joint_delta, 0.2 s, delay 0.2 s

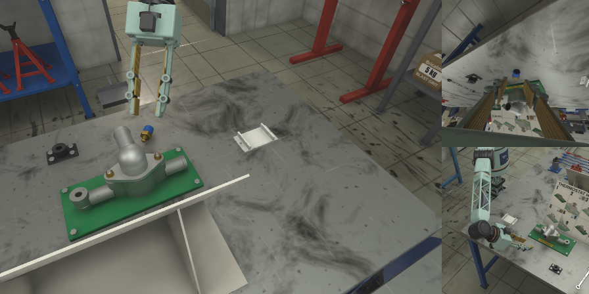R joints 55 84 24 42 90 64, 811 -711 73, 41 58 -70, -82 57 0, 50. Torso joints 228. Camera 923 -121 538, -33 -60 -73, -88 47 2

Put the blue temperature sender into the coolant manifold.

R493511515504476487490
